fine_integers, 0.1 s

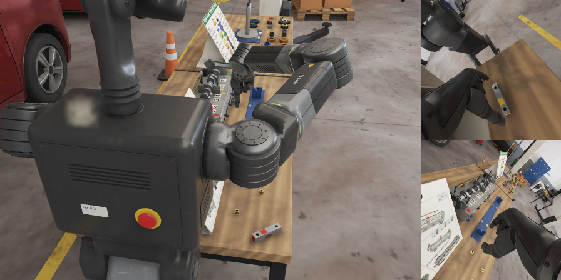R 616 -111 248, 5 0 -100, 99 16 5, 26, tips 15 19 124, 15 75 125, 6 43 74, -10 41 66, -22 39 59. L 357 163 58, 8 1 -100, 98 16 8, 72, tips 15 12 123, 15 -106 124, 6 -44 74, -10 -40 66, -21 -39 59. Base. Camera -559 -274 860, 82 18 -55, 20 -98 -1
61584,-11135,24832,20180,23603,566,2581,1546,1862,12389,1537,7542,12521,614,4343,7373,-956,4059,6618,-2157,3913,5905,35658,16315,5792,20032,23488,927,7179,1502,1205,12301,1498,-10580,12362,570,-4368,7440,-1001,-4043,6597,-2138,-3872,5925,0,0,0

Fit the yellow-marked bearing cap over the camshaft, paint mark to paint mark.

61610,-11150,24807,20184,23605,570,2606,1556,1917,12377,1534,7520,12519,636,4343,7376,-957,4060,6585,-2127,3927,5889,35746,16403,5390,19971,23543,925,7160,1504,1220,12341,1489,-10523,12384,619,-4371,7407,-1017,-4078,6512,-2122,-3860,5877,-13,-9,-1
